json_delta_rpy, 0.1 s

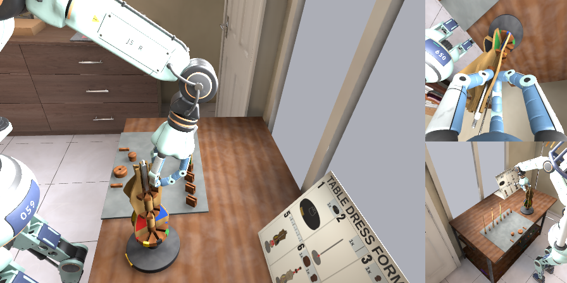R 478 -74 267, -33 -16 -93, 54 -84 -5, 6, tips 0 -14 146, 8 6 144, -7 6 145. Base. Camera 554 -508 717, 8 79 -61, 100 -4 7

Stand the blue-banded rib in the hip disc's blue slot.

{"arm": {"grip": 0.12, "thumb": {"thumb_x": 0.0, "thumb_y": -1.1, "thumb_z": -0.2}, "index": {"index_x": 1.7, "index_y": 0.4, "index_z": 0.8}, "middle": {"middle_x": -1.8, "middle_y": 0.4, "middle_z": -0.2}}}
